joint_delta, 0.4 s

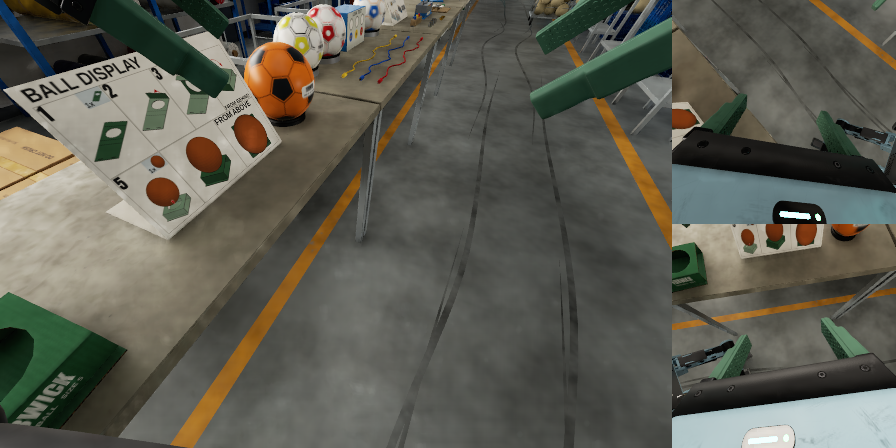R joints 121 38 -35 111 -81 100 1, 473 -141 1142, 33 59 -74, 93 -33 15, 98. L joints 146 53 -69 110 -66 77 -6, 472 142 1147, 33 -60 -73, -93 -33 -16, 98. Torso joints 304. Base. Camera 224 8 1204, 67 7 -74, 11 -99 0

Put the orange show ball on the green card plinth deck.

L500500500500500500499500 B608440499
